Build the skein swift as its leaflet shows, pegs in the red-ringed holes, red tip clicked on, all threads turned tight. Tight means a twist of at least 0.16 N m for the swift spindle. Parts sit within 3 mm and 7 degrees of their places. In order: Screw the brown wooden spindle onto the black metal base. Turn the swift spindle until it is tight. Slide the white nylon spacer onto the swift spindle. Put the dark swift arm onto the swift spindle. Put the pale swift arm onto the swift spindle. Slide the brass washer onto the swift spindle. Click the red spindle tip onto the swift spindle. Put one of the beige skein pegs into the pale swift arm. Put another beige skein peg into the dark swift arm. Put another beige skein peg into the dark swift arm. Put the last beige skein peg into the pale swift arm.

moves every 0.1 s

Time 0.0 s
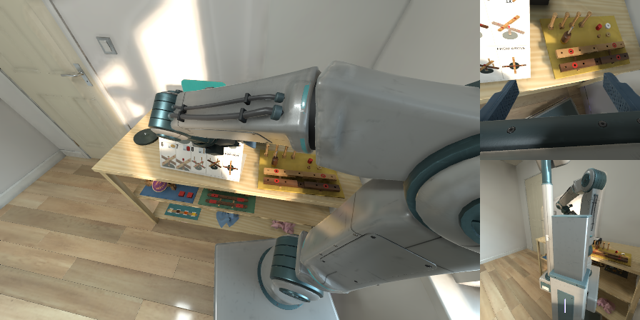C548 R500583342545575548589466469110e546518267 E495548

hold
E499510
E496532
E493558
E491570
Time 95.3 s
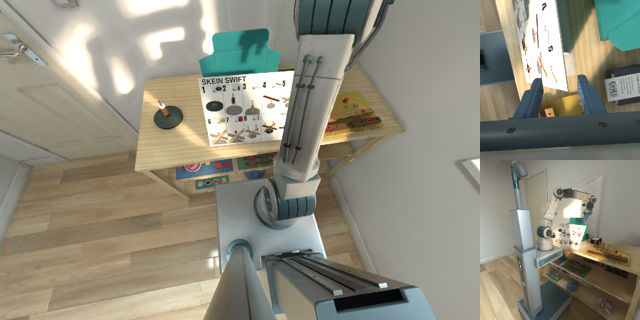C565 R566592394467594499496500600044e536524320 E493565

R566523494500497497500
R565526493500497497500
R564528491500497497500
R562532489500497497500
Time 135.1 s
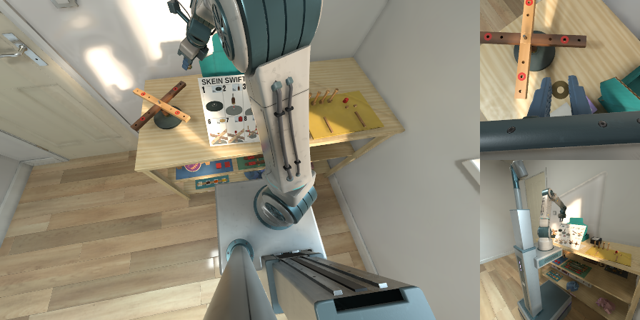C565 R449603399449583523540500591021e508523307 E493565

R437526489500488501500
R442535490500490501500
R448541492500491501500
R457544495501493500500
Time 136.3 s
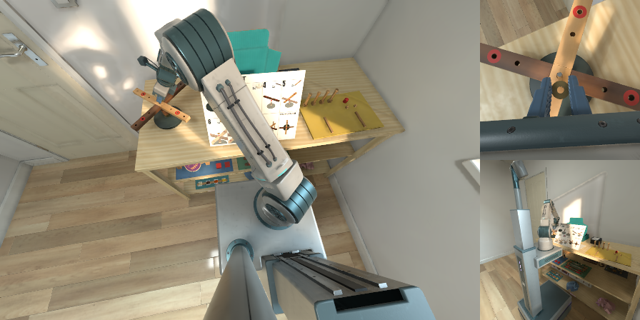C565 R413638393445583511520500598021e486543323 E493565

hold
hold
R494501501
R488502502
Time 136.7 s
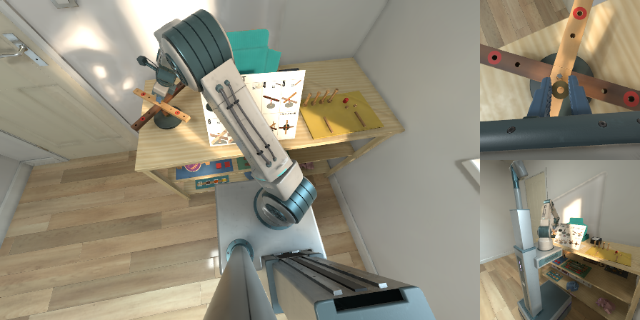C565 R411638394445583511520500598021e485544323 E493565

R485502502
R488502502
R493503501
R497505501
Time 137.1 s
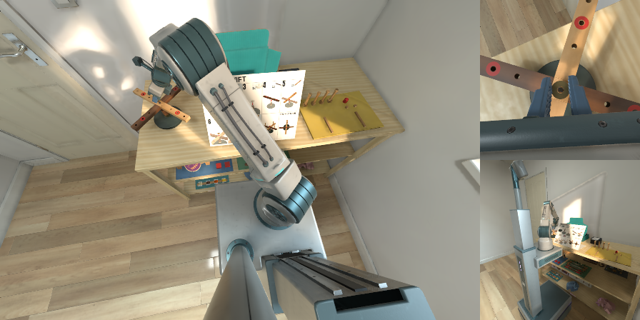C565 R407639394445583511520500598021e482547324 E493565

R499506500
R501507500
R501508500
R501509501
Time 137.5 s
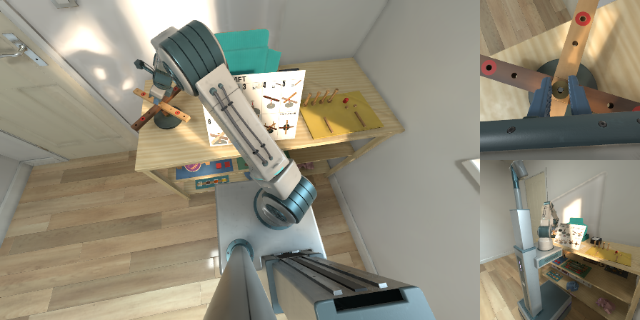C565 R407642394445583511520500598021e482548325 E493565

R500506500
hold
hold
hold
hold
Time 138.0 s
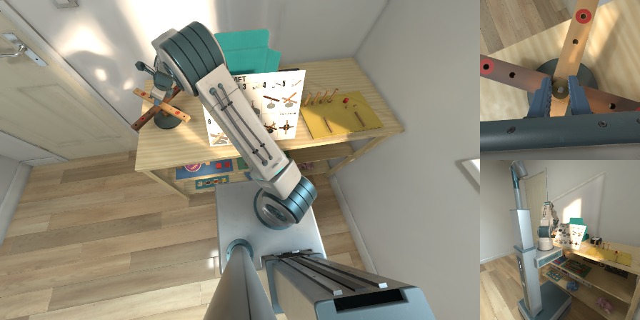C565 R407643394445583511520500598021e482548325 E493565

R500500500500500500513
hold
hold
hold
R501491500
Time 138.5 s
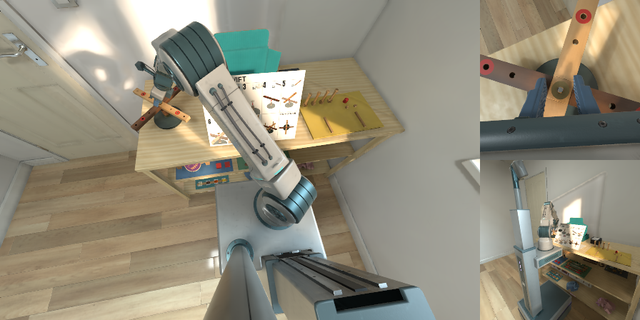C565 R407643394445583511520500598034e482548325 E493565

R503477500
R511460502500501500500
R525450503500504500500
R539446505500506500503
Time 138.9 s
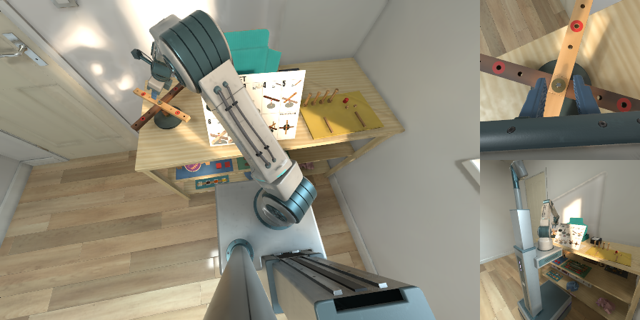C565 R411630395445583512522500598034e486542321 E493565

R549449505500508500500
R554454507500509500500
R556458507500509500500
R559460508500509500500
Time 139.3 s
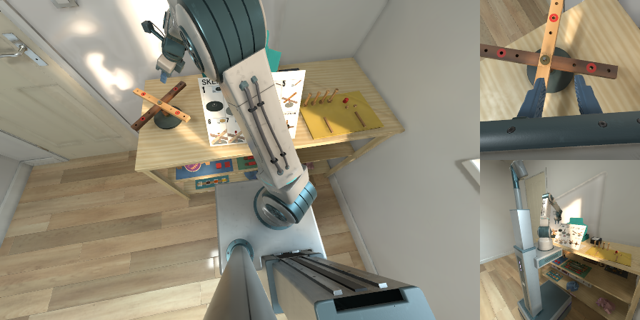C565 R432611397447583519533500594037e499529312 E493565

R561463508499510499500
R562467508499510499500
R564471509500511500500
R566476510500511500500
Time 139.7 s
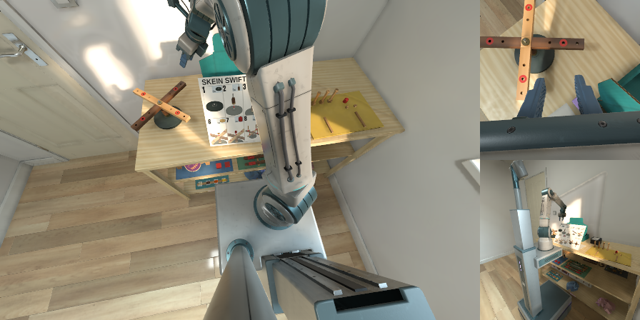C565 R456597400450583526546500589037e512521305 E493565

R568481511500512500500
R568486511499512499500
R570490512500513499500
R571494512500513500500
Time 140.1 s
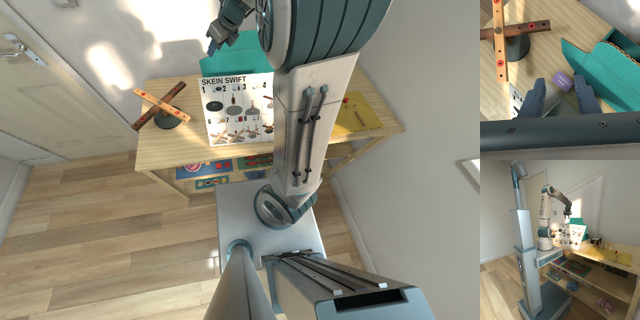C565 R484591404455583534560500580037e521518300 E493565

R570499512500513500500
R570502513500513500500
R570505513500513499500e506501506
R571507513500513500500
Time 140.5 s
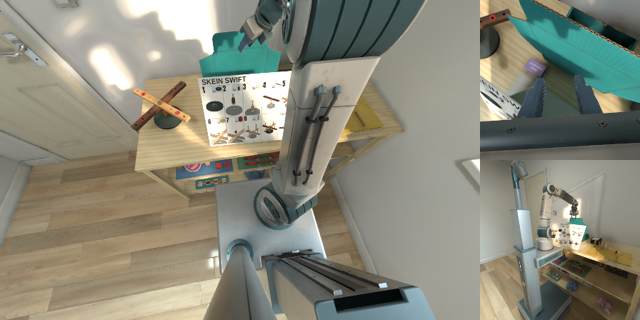C565 R512591409462583541574500568037e526517300 E493565

R570510513500513500500
R570512514500513500500
R569514514500513499500
R569516513500513499500
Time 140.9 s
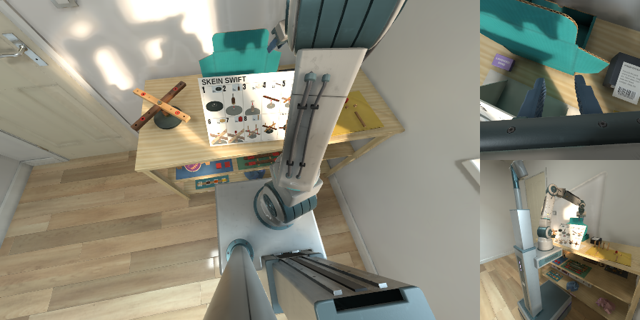C565 R540596414470583547585500553037e529519307 E493565

R568517513500513500500
R569517513500513500500
R569519513500513500500
R568519512500513499500
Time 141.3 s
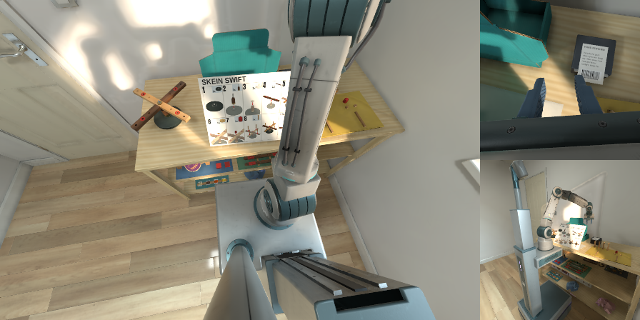C565 R564602418477583551592500540037e534524319 E493565

R568520511500513499500
R568521510501513499500e520521533
R568523509501513500500e523524532
R567524508500512500500e526526530
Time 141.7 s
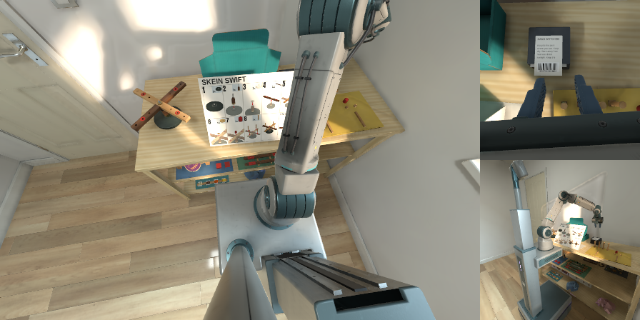C565 R595611422488583555598500521037e542533332 E493565

R567525506500512500500e530527528
R566527505500512499500
R564531503501512499500
R561535500501511499500
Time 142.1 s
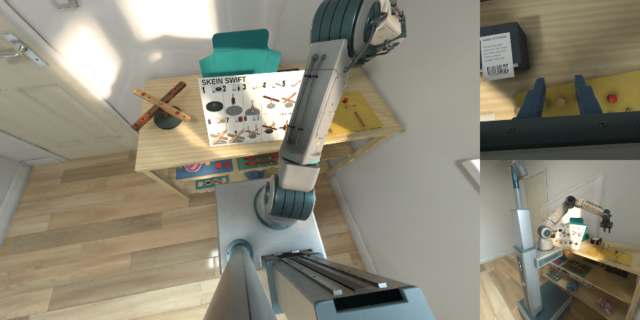C565 R618621424496583555600500507037e555544342 E493565

R558540495501510500500
R552544492500508500500
R546547492500507500500
R536547494500506499500
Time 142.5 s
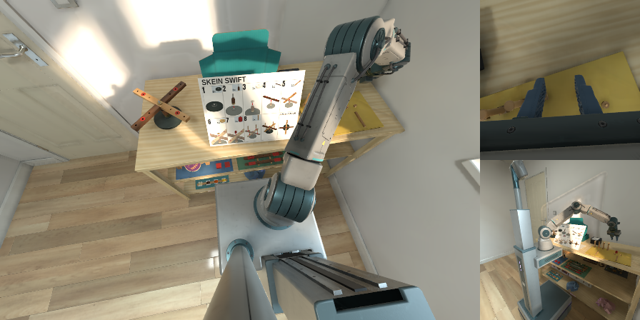C565 R643640421504583555600500493037e569557348 E493565

R527546495501505499500e521530509
R517540497
R510534498500502500500
R505523499500501500500
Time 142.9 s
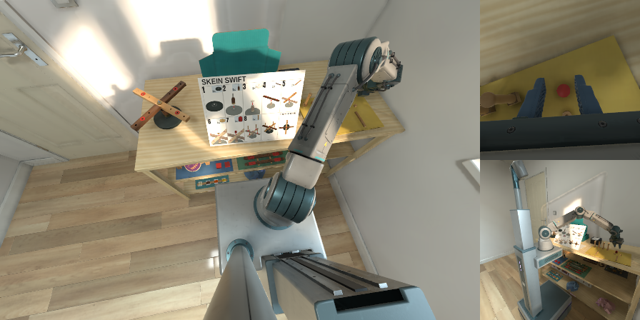C565 R651656419507583555599500488037e576567350 E493565

hold
hold
R500499500
hold
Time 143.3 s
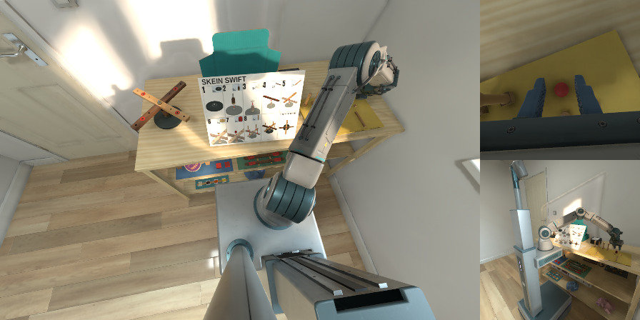C565 R651659419507583556599500488037e577569351 E493565

R500502500
R500510500
R500519501
R501522501
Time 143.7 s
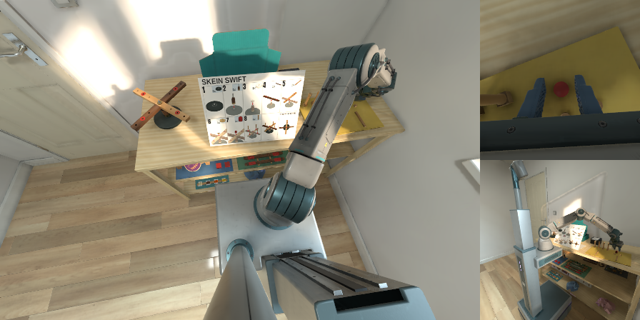C565 R651663419507583555599500488037e578571351 E493565

R500519501
R500511500
R500504500
hold
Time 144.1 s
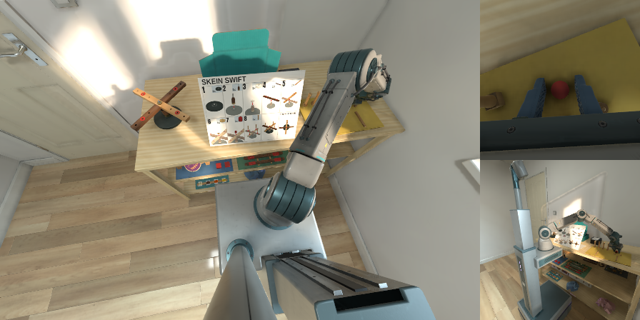C565 R651668419507583556599500488037e580574352 E493565

R500500499500500500463
hold
hold
hold
R499498500
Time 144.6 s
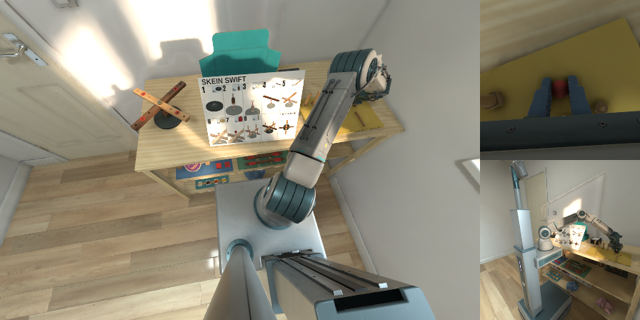C565 R652668419507583556599500488021e580574352 E493565

R499490500
R500481500
R500473500
R500472500
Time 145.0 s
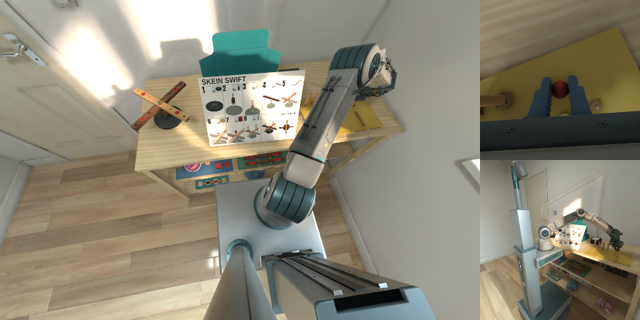C565 R651660419507583556599500488021e578570351 E493565

R500475500
R500481500e494493500
R500490500
hold
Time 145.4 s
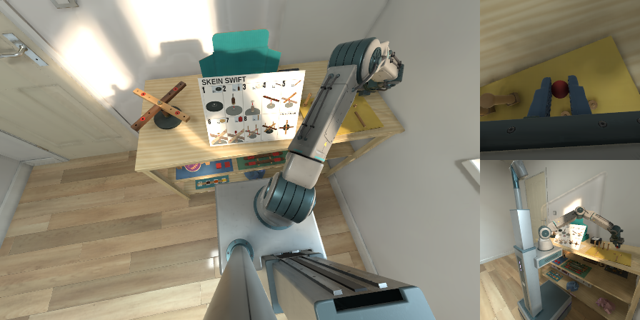C565 R651654419507583555599500488021e576567350 E493565

hold
hold
R495483500500499500500
R487467500500498500500
R472452501500496500500
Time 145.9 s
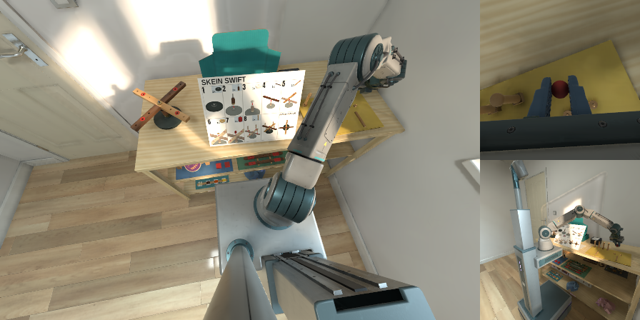C565 R650650419506583556599500489021e574563349 E493565

R458451501500494500500
R447451503500492500500
R442455502500491500500
R439459502499490501500
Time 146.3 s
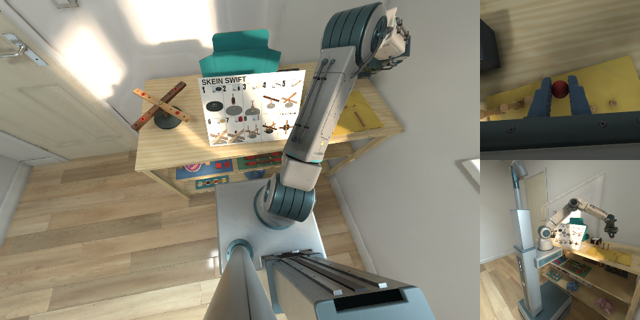C565 R630629421501583556600499499021e560547343 E493565

R437462502499490501500e462471482
R435465502499489500500
R433468501500489500500
R433471499500489500500
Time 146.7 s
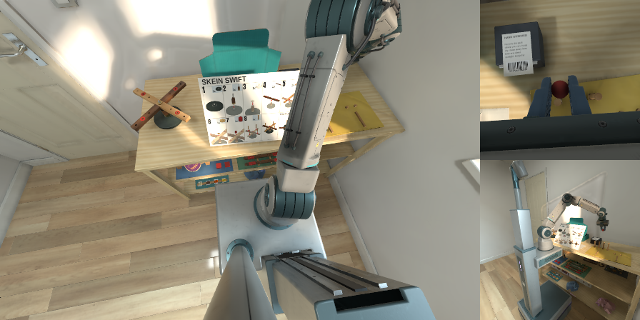C565 R608616422494583556599499511021e546535335 E493565

R432474496500488501500
R430478495499487501500
R430480494499487501500
R429482493500487500500
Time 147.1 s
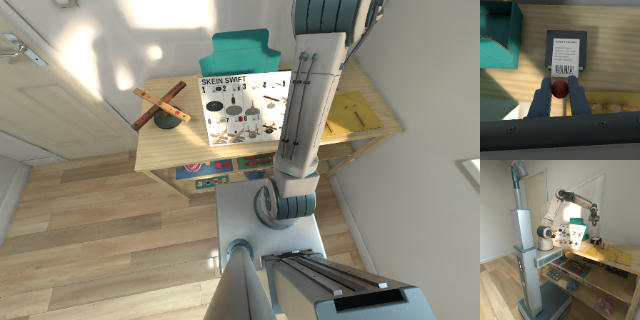C565 R577605420484583553596500529021e535527323 E493565

R429484491500486500500
R428487490500486500500
R428489489499486501500
R428490488500486501500
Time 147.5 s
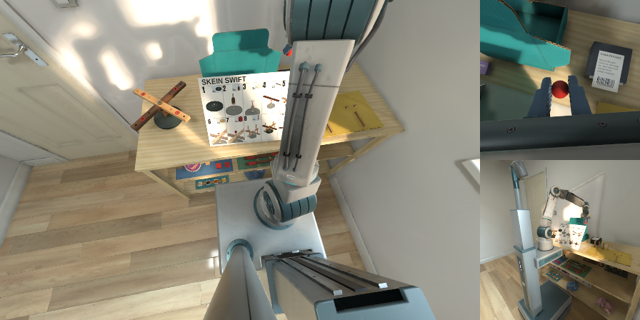C565 R549599417474583549588500547021e529521312 E493565

R428492487500485500500e488493480
R428493487500485500500
R428495486499485500500
R429496486500486500500
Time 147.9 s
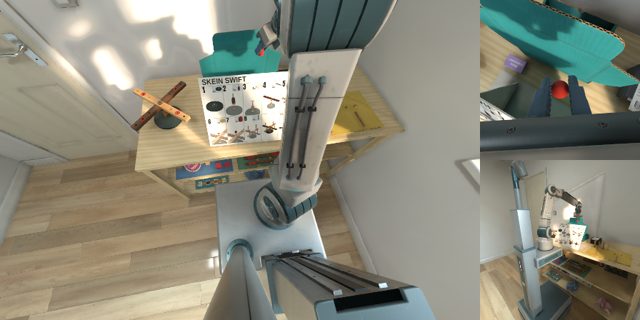C565 R523597413466583544579500562021e525519304 E493565

R429497486500486500500
R428498486500486501500
R428500486500486501500
R428502486500486500500
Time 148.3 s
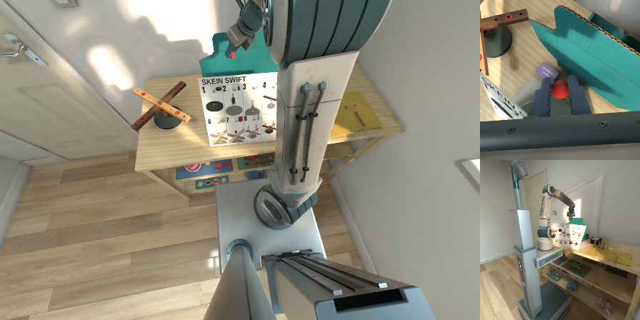C565 R491596407457583536563500577021e521518302 E493565

R428505486500486500500
R428508486500486500500
R430512486500486501500
R431515487500487501500e471512511
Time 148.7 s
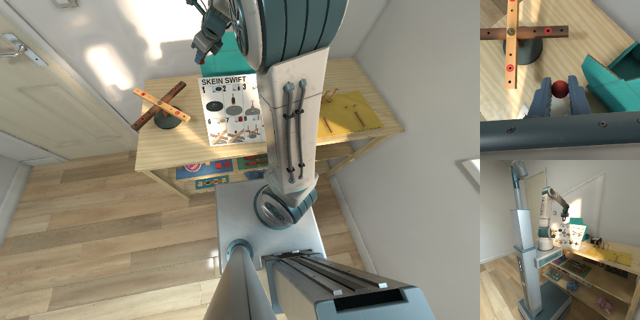C565 R462599401451583526547500588021e513521305 E493565

R432520488500487500500
R433527488500488500500
R437532489500489500500
R443536490500491501500
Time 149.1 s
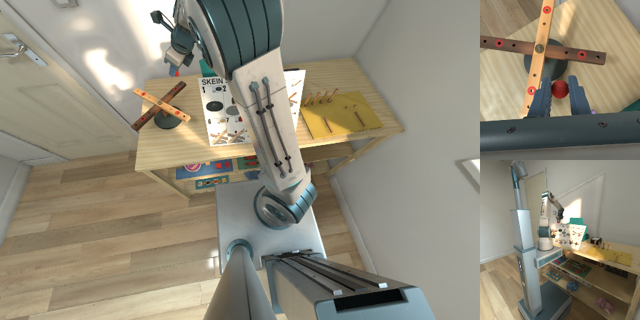C565 R436609397448583517532500595021e500528311 E493565

R449537492501492501500
R460535493501494501500
R470531495500495500500
R479529496500496500500
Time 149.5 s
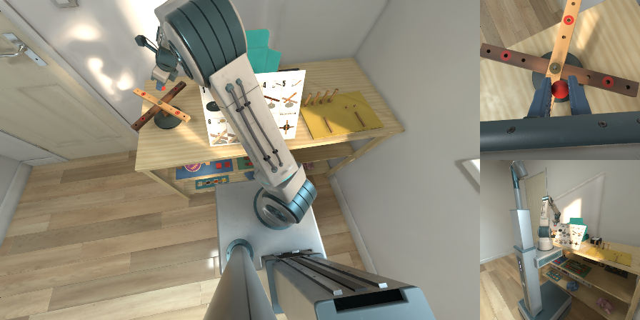C565 R418623394446583513523500597021e490536317 E493565

R483529498500497500500
R489529498
R494526499
R498517500
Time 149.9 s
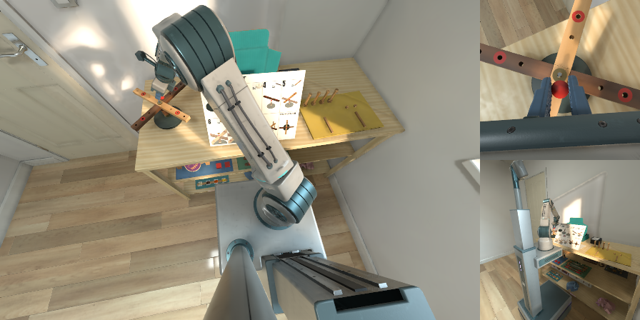C565 R413635393446583511520500598021e486542321 E493565

hold
hold
hold
R500500500500499500500
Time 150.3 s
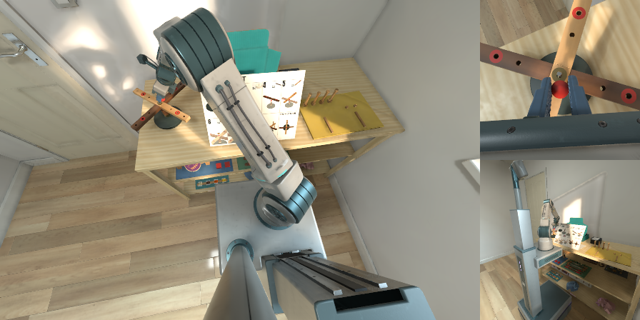C565 R413636393445583511520500598021e486543322 E493565

R499500500
R493501501
R487502502
R485503502
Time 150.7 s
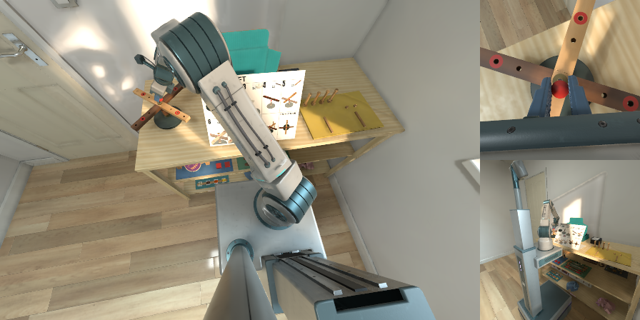C565 R410637394445583510519500598021e484544323 E493565

R487503502
R492503501
R497505501
R500508500
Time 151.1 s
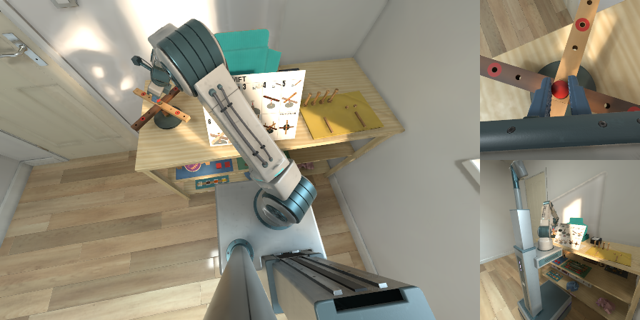C565 R407639394445583511519500598021e482547323 E493565

R501509500
R500510500
R500512500500500500500
R500511500
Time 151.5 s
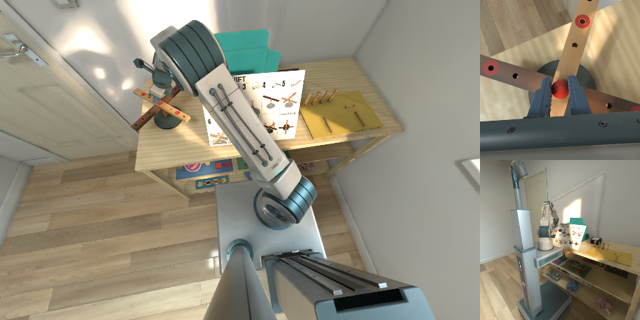C565 R407641395445583511519500598021e482548325 E493565

R500510500
hold
hold
R500502500
R500498500
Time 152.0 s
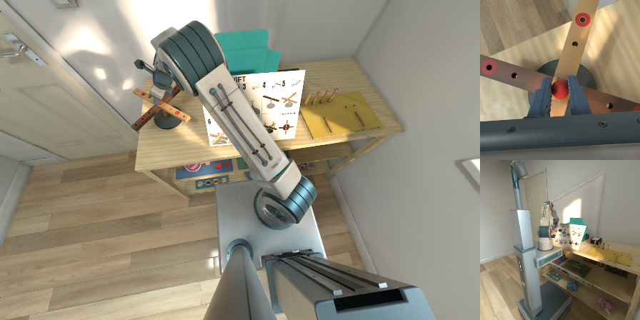C565 R407642395445583511520500598021e482548325 E493565

hold
hold
R500497500500500500512
hold
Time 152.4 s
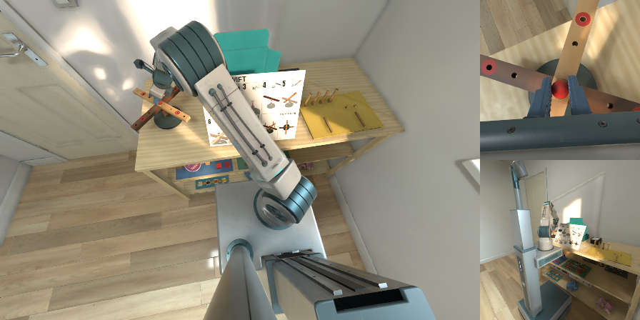C565 R407641394445583511520500598027e482548324 E493565

hold
hold
R500498500
R500485500
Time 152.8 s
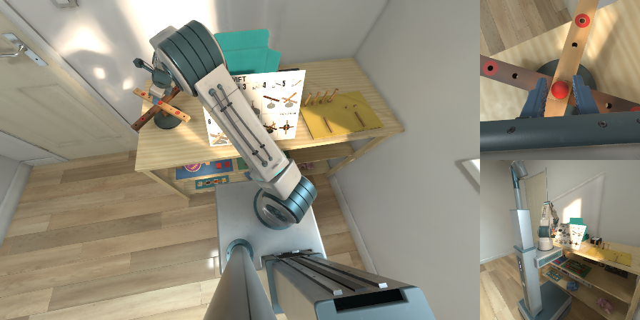C565 R407640394445583511520500598033e482548324 E493565

R502468500
R511451503500502501500
R522441507500504501497
R532439511500505500500
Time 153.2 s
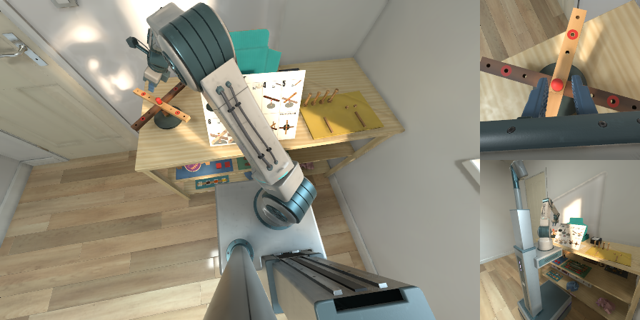C565 R412620396445582513523500597030e486540319 E493565

R538441513500506500500
R543445515500507501500e523478485
R546447516500508501500e523480487
R548450517500508501500
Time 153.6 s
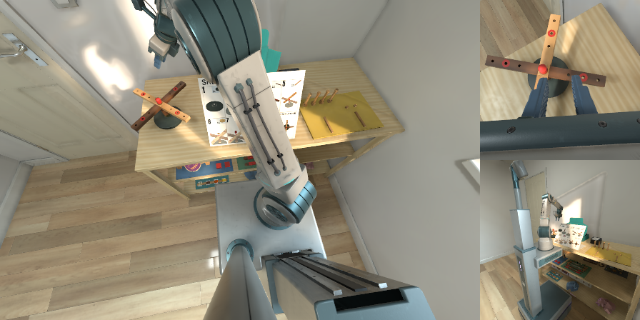C565 R429598402446582518532500595030e496531313 E493565

R551453518500508500500
R556459518500509500500
R558463516500510501500
R562470516501511501500
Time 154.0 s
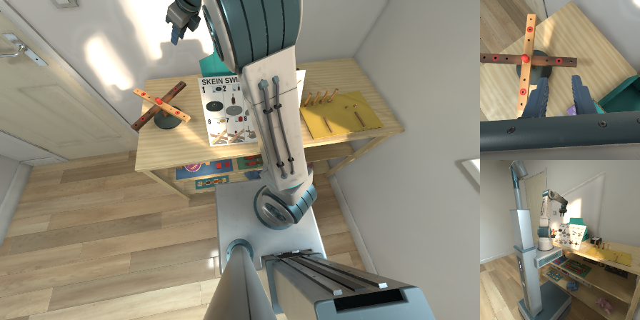C565 R452582409448581525544500590030e506525310 E493565

R565474516501512501500
R568480515500512500500
R568485514500512500500
R569489514500512501500
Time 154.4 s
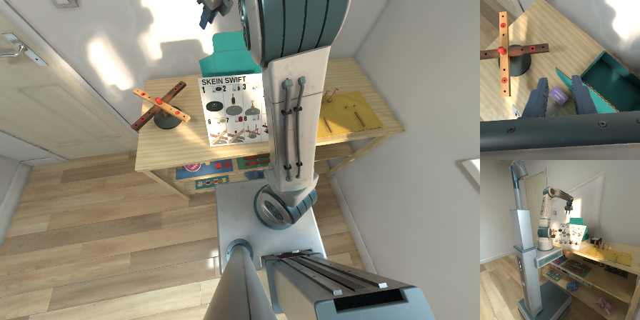C565 R479575414452581535558500581030e516521306 E493565

R570492514501513501500
R571495513501513501500
R571497513501513500500
R572500512500513500500
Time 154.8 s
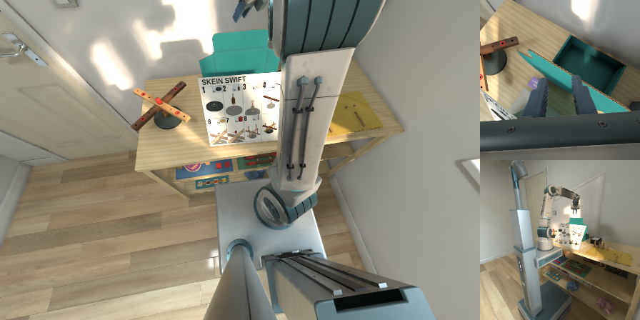C565 R503573419457580543570500571030e523519305 E493565

R572502512500513500500e508501507
R571505511500513500500e508503509
R571506510501513500500e509503511
R572507509501514501500
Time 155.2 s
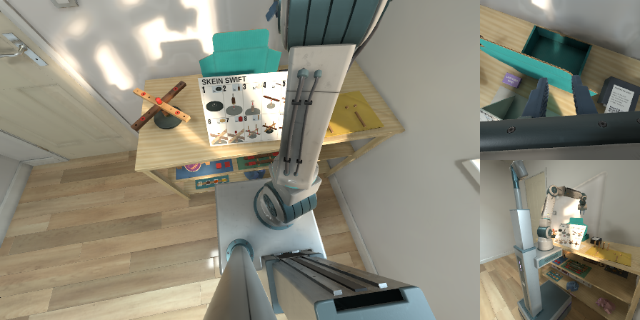C565 R536574423466579551583500555030e527520309 E493565

R572509507501514501500
R571512505501513500500
R570516503501513500500
R569521499502513500500
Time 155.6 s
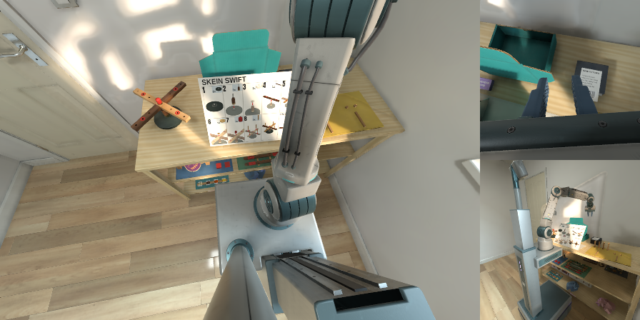C565 R564580424475578557592500539030e532522315 E493565

R565528494502512500500
R556537487502511500500
R545547482502509500500
R533556481502507500500
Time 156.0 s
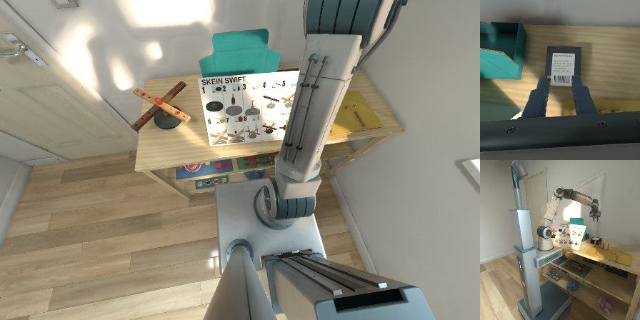C565 R584593420483577562596500527030e538524319 E493565

R525559484501505500500e509509514
R517557488500503500500e508511519
R511553492500502500500e508513520
R507549495
